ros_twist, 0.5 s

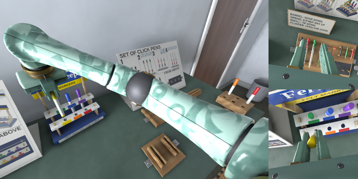R 643 4 204, 34 5 -94, 13 -99 -1, 13. L 416 443 242, 42 0 -91, 0 -100 0, 26. Base. Head -33 37. Camera 200 -48 483, 67 -44 -60, -55 -84 0

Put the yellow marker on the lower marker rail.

right_twist: {linear: {x: -0.001, y: -0.001, z: -0.116}, angular: {x: 0.00, y: 0.00, z: 0.00}}
right_gripper: {position: 0.000}
left_twist: {linear: {x: 0.000, y: 0.000, z: 0.000}, angular: {x: 0.00, y: 0.00, z: 0.00}}
left_gripper: {position: 0.026}
cmd_vel: {linear: {x: 0.000, y: 0.000}, angular: {z: 0.000}}
head: {pan: 0.00, tilt: 0.00}
